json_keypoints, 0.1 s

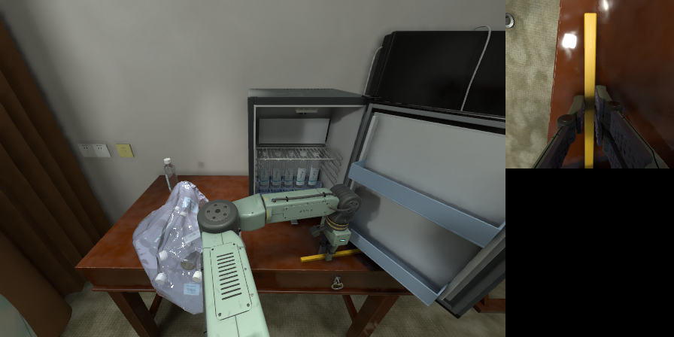R 725 20 20, 0 0 -100, 77 63 0, 11. Base. Camera 235 45 592, 76 44 -48, 50 -87 0
{"arm": {"points": [725.0, 20.5, 139.5, 712.7, 10.5, 19.6, 737.0, 30.4, 19.5]}, "base": [0.0, 0.0, 0.000]}

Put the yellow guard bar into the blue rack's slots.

{"arm": {"points": [722.8, 23.3, 139.5, 712.2, 14.6, 19.6, 733.2, 31.8, 19.5]}}
